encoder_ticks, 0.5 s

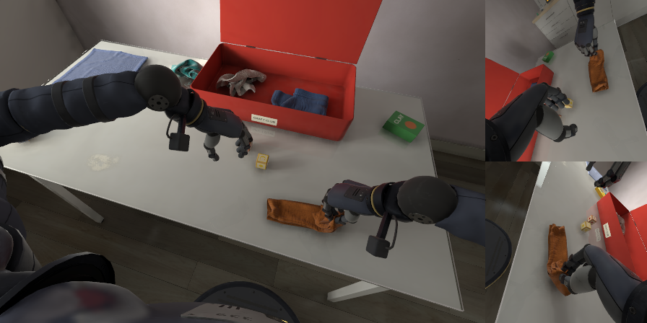R joints 66 60 -91 131 56 -55 14, 377 -146 65, -1 -16 -99, 47 87 -14, 0, tips 16 42 123, 21 57 126, 4 55 124, -13 50 122, -27 53 109. L joints 67 61 -73 127 77 -58 4, 427 135 161, 0 1 -100, -48 88 0, 44, tips 15 -17 124, 21 -77 125, 4 -76 125, -13 -77 121, -28 -79 109. Torso joints 639. Base. Head 15 55. Camera 120 19 600, 55 15 -82, 26 -97 0
2800,2731,1014,3542,2687,1428,2208,0,16,42,123,21,57,126,4,55,124,-13,50,122,-27,53,109,2814,2737,1221,3491,2928,1391,2090,44,15,-17,124,21,-77,125,4,-76,125,-13,-77,121,-28,-79,109,639,0,0,2048,2218,2675

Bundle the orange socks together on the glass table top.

2842,2656,1007,3515,2742,1339,2170,0,17,60,115,20,42,120,4,50,122,-13,49,122,-27,52,109,2814,2737,1221,3491,2928,1391,2089,44,15,-17,124,21,-77,125,4,-76,125,-13,-77,122,-28,-79,109,639,0,0,2048,2218,2675
